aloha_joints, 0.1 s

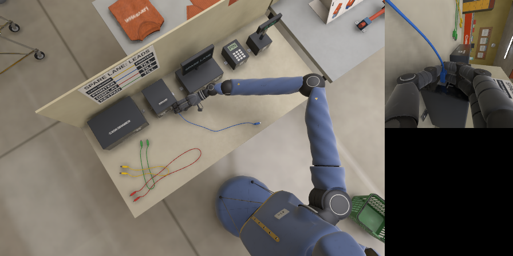R joints 91 45 -112 90 1 26 84, 940 -64 61, 29 90 -32, 15 28 95, 4, tips 0 -26 178, 15 -2 168, -15 2 171. Torso joints 568. Base. Camera 633 99 1339, 12 -12 -99, -69 -72 1
[1.581, 0.794, -1.961, 1.575, 0.022, 0.447, 1.466, 0.02, 0.000, -0.026, 0.178, 0.015, -0.002, 0.168, -0.015, 0.002, 0.171, 0.568, 0.000, 0.000, 0.000]

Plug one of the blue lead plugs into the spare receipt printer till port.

[1.581, 0.796, -1.960, 1.579, 0.022, 0.447, 1.466, 0.00, 0.000, -0.001, 0.168, 0.015, -0.017, 0.158, -0.015, -0.009, 0.165, 0.568, 0.000, 0.000, 0.000]
